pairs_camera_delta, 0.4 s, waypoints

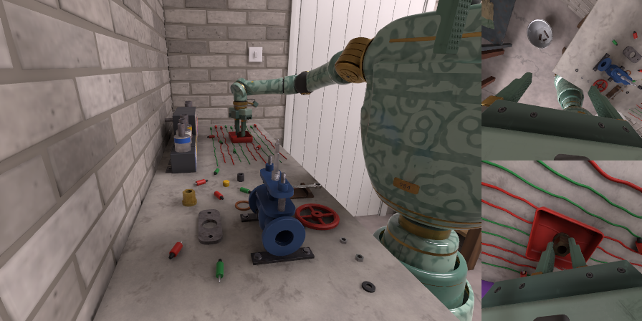R -2 -132 1215, -1 94 35, 71 25 -66, 27. L 199 -81 155, 0 94 35, -48 -31 82, 110. Base. Camera 334, 0 -94 -35

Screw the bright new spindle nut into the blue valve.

R: position x=+0 y=+3 z=+1 rotation rx=-0.6 ry=-0.1 rz=+0.3 grip=+16 | L: position x=-1 y=+0 z=+0 | base forward=+0 left=+0 turn_left=+0.0
